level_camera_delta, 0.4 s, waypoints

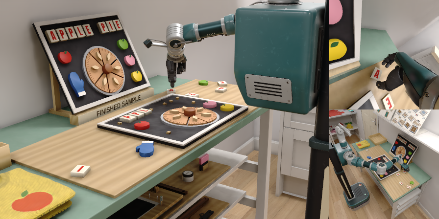R 22 423 1679, 0 100 2, 1 -2 100, 54, tips 15 12 124, 24 82 125, 6 81 125, -10 40 66, -21 39 60. Base. Camera 480, -1 30 95, 100 2 0

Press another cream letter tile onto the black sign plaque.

R499501502501500500501t500500500l500500500 B500500500
